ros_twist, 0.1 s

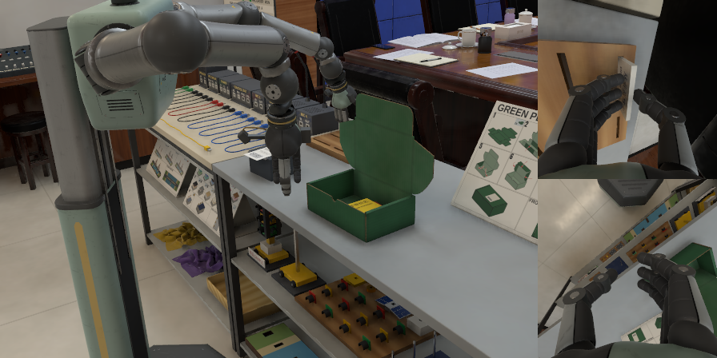R 417 -215 213, 0 18 -98, 0 98 18, 28, tips 0 -24 145, 23 23 146, 0 22 147, -23 22 146. L 625 667 64, 34 22 -91, 76 51 41, 14, tips 0 16 145, 23 -13 147, 0 -16 146, -23 -14 147. Base. Camera 484 -1455 738, -8 92 -38, 100 6 -7

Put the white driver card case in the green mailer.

right_twist: {linear: {x: 0.000, y: 0.000, z: 0.000}, angular: {x: 0.00, y: 0.00, z: 0.00}}
right_gripper: {position: 0.028}
right_thumb: {thumb_x: 0.000, thumb_y: 0.000, thumb_z: 0.000}
right_index: {index_x: 0.000, index_y: 0.000, index_z: 0.000}
right_middle: {middle_x: 0.000, middle_y: 0.000, middle_z: 0.000}
right_ring: {ring_x: 0.000, ring_y: 0.000, ring_z: 0.000}
left_twist: {linear: {x: -0.002, y: -0.001, z: -0.006}, angular: {x: 0.00, y: 0.00, z: 0.00}}
left_gripper: {position: 0.006}
left_thumb: {thumb_x: 0.000, thumb_y: -0.014, thumb_z: 0.000}
left_index: {index_x: 0.000, index_y: 0.014, index_z: 0.000}
left_middle: {middle_x: 0.000, middle_y: 0.009, middle_z: 0.000}
left_ring: {ring_x: 0.000, ring_y: 0.015, ring_z: 0.000}
cmd_vel: {linear: {x: 0.000, y: 0.000}, angular: {z: 0.00}}
